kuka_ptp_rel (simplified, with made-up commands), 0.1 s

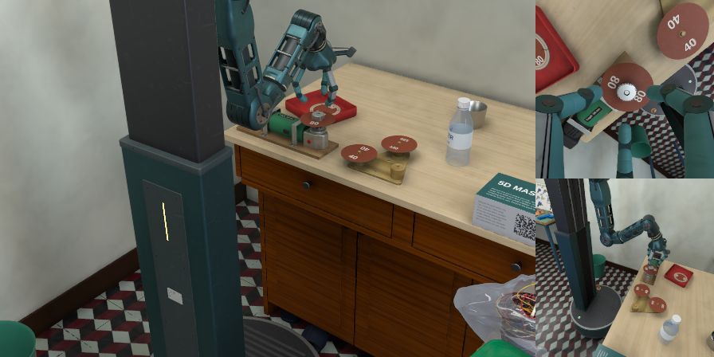R joints 4 3 127 10 -90 167, 434 -6 165, 4 0 -100, -98 -21 -4, 63, tips 0 -40 152, 34 20 152, -34 20 152. Torso joints 739. Base. Camera -1111 -1014 1014, 68 52 -51, 59 -80 -3

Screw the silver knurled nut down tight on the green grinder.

PTP_REL {A1 0.71, A2 -0.68, A3 1.50, A4 2.14, A5 1.27, A6 -2.79}
GRIP(96.7)
SET_thumb({thumb_x 0.0, thumb_y -5.7, thumb_z -0.2})
SET_index({index_x 4.8, index_y 2.7, index_z -0.3})
SET_middle({middle_x -5.4, middle_y 2.8, middle_z -0.2})
